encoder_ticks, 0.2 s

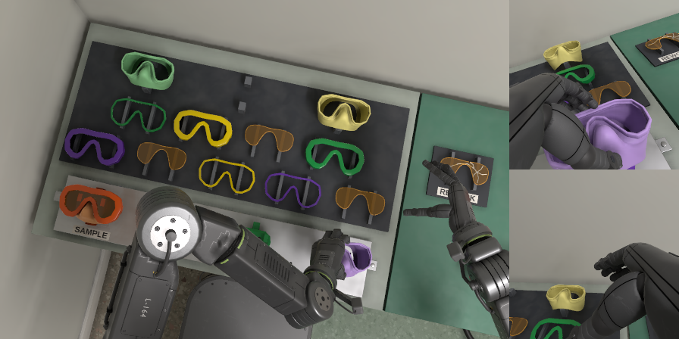R joints 45 74 -31 120 -103 48 -111, 524 -234 262, 21 71 -67, 98 -20 9, 81, tips 13 -10 103, 18 89 104, 3 90 105, -11 90 102, -24 88 86. L joints 111 1 -109 122 -125 70 -31, 369 -143 141, -2 -44 -90, -99 -10 7, 58, tips 14 -4 104, 17 -74 105, 3 -76 106, -11 -76 102, -24 -77 91. Torso joints 653. Base. Camera 367 61 1146, 14 2 -99, 21 -98 1
2559,2889,1692,3414,873,2592,781,81,13,-10,103,18,89,104,3,90,105,-11,90,102,-24,88,86,3309,2056,806,3436,628,2839,1698,58,14,-4,104,17,-74,105,3,-76,106,-11,-76,102,-24,-77,91,653,0,0,2048

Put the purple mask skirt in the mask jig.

2558,2889,1692,3414,873,2591,781,81,13,-10,103,18,89,104,3,90,105,-11,90,102,-24,88,86,3297,2070,771,3496,484,2841,1740,42,10,-24,102,17,-64,105,3,-72,105,-10,-74,102,-23,-76,91,653,0,0,2048
